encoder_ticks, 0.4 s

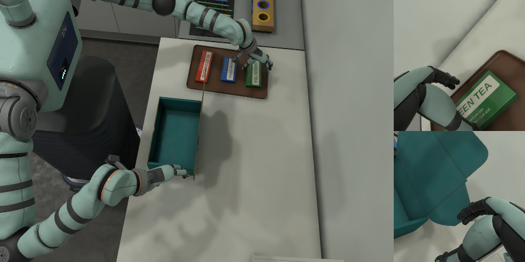R joints 11 63 10 131 88 -82 37, 441 -301 182, 19 9 -98, 89 41 21, 65, tips 13 0 105, 18 78 105, 3 78 105. L joints 65 31 -40 53 57 -67 47, 705 207 39, 0 0 -100, -100 1 0, 81, tips 12 9 104, 18 -88 105, 4 -89 106. Torso joints 230. Base. Camera 511 -502 941, -1 42 -91, 100 9 3
2177,2759,2166,3537,3055,1112,2467,65,13,0,105,18,78,105,3,78,105,2787,2400,1597,2655,2696,1281,2586,81,12,9,104,18,-88,105,4,-89,106,230,0,0,2048

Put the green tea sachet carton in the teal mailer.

2177,2760,2166,3538,3055,1112,2467,65,13,1,104,18,78,105,3,78,105,2775,2386,1590,2630,2673,1315,2581,81,12,9,104,18,-88,105,4,-89,105,230,0,0,2048
